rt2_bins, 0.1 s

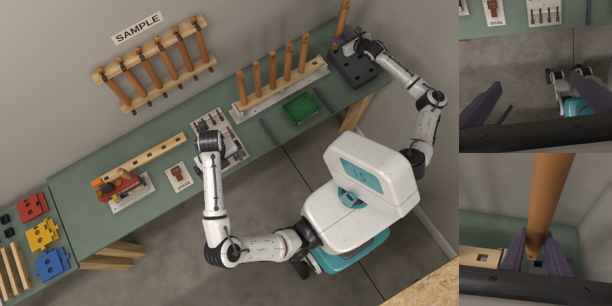R 707 -486 202, 82 -4 -57, -5 -100 0, 31. L 381 303 485, 0 0 -100, 0 -100 0, 128. Base. Camera 13 348 1631, 33 -8 -94, -53 -84 -12

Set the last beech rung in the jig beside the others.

0 128 147 128 128 128 128 213 128 128 128 128 128 128 0 128 128 128
